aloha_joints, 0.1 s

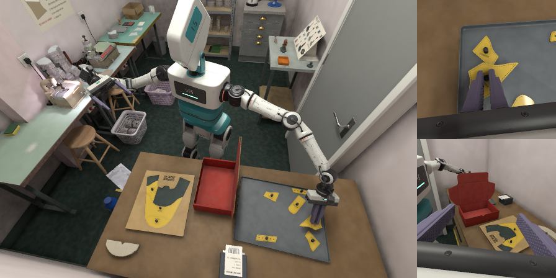R joints 28 60 15 99 -44 94 -39, 392 -278 428, 14 96 -23, 98 -16 -10, 128. L joints 80 86 -116 38 -37 43 -46, 366 835 68, 49 19 -85, 36 -93 0, 11. Torso joints 383. Base. Camera 843 507 1078, -54 -31 -79, -48 88 -2
[1.398, 1.503, -2.029, 0.668, -0.637, 0.754, -0.806, 0.09, 0.490, 1.040, 0.257, 1.725, -0.773, 1.633, -0.673, 1.00, 0.383, 0.000, 0.000, 0.000]

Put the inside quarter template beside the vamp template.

[1.503, 1.467, -1.983, 0.668, -0.827, 0.834, -0.719, 0.00, 0.489, 1.040, 0.258, 1.725, -0.772, 1.633, -0.673, 1.00, 0.383, 0.000, 0.000, 0.000]
